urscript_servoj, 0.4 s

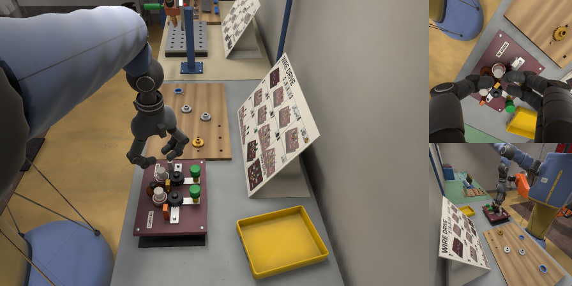R joints 123 40 -119 128 -70 16 156, 602 -187 146, -1 0 -100, 95 32 0, 23, tips 0 -24 158, 15 22 160, -15 22 160. Torso joints 608. Base. Camera 590 -725 730, 21 67 -71, 96 -29 1
servoj([2.1553, 0.6982, -2.0747, 2.2313, -1.2197, 0.2825, 2.7151])
rq_move(216)
set_thumb([0.000, -0.024, 0.158])
set_index([0.015, 0.022, 0.160])
set_middle([-0.015, 0.022, 0.160])
set_torso([0.608])
set_base([0.000, 0.000, 0.0000])

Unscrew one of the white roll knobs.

servoj([2.1054, 0.7008, -2.1103, 2.2463, -1.1861, 0.2055, 2.7203])
rq_move(215)
set_index([0.015, 0.023, 0.160])
set_middle([-0.015, 0.023, 0.160])
set_torso([0.609])
set_base([0.000, 0.000, -0.0001])
